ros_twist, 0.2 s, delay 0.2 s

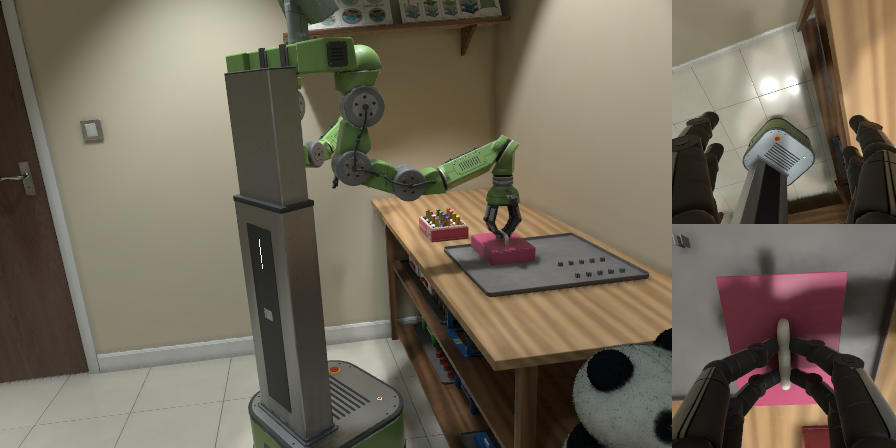R 449 -401 82, 0 0 -100, -84 55 0, 6, tips 18 -10 146, 18 11 146, -18 12 146, -18 -10 146. L 474 342 147, 0 0 -100, 62 -79 0, 126, tips 18 74 147, 18 -74 147, -18 -74 147, -18 74 147. Base. Camera -867 -1296 581, 58 77 -27, 78 -62 -8

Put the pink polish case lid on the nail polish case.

right_twist: {linear: {x: 0.042, y: 0.076, z: 0.183}, angular: {x: 0.00, y: 0.00, z: 0.00}}
right_gripper: {position: 0.000}
right_thumb: {thumb_x: 0.000, thumb_y: 0.000, thumb_z: 0.000}
right_index: {index_x: 0.000, index_y: 0.000, index_z: 0.000}
right_middle: {middle_x: 0.000, middle_y: 0.000, middle_z: 0.000}
right_ring: {ring_x: 0.000, ring_y: 0.000, ring_z: 0.000}
left_twist: {linear: {x: 0.000, y: 0.000, z: 0.000}, angular: {x: 0.00, y: 0.00, z: 0.00}}
left_gripper: {position: 0.126}
left_thumb: {thumb_x: 0.000, thumb_y: 0.000, thumb_z: 0.000}
left_index: {index_x: 0.000, index_y: 0.000, index_z: 0.000}
left_middle: {middle_x: 0.000, middle_y: 0.000, middle_z: 0.000}
left_ring: {ring_x: 0.000, ring_y: 0.000, ring_z: 0.000}
cmd_vel: {linear: {x: 0.000, y: 0.000}, angular: {z: 0.00}}
